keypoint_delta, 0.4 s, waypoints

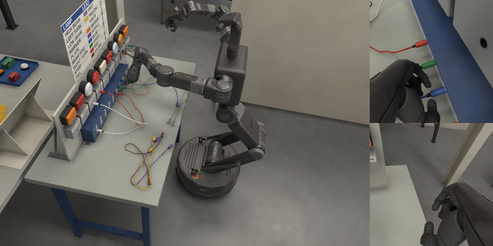R -25 1019 1792, -27 94 -22, -63 1 78, 12, tips 17 28 106, 17 66 108, 6 44 74, -10 40 66, -21 39 59. L -283 1245 1510, -34 89 31, 14 -27 95, 12, tips 14 -28 106, 17 -66 108, 6 -44 66, -10 -43 58, -22 -40 52. Base. Camera 1299, 6 73 68, 100 -8 0

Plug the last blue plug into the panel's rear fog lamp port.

R500500500498499503503499496t499499500i500500500m500500500r500500500l500500500 L563462493479504466491499473t502500500i500500500m500501508r501503507l500500505 B500500500
